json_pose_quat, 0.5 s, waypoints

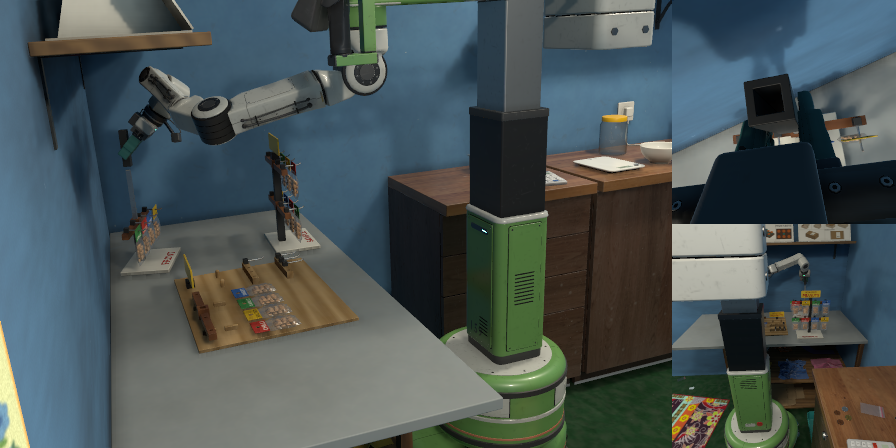R 904 -413 1142, 67 -18 -72, -27 -96 -1, 25. Base. Camera 899 1550 1459, -29 -91 -29, -95 31 -6
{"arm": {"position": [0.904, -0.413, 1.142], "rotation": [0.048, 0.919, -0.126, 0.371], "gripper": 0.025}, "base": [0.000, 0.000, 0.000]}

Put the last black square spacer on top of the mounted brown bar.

{"arm": {"position": [0.907, -0.413, 1.126], "rotation": [0.051, 0.920, -0.124, 0.369], "gripper": 0.014}}
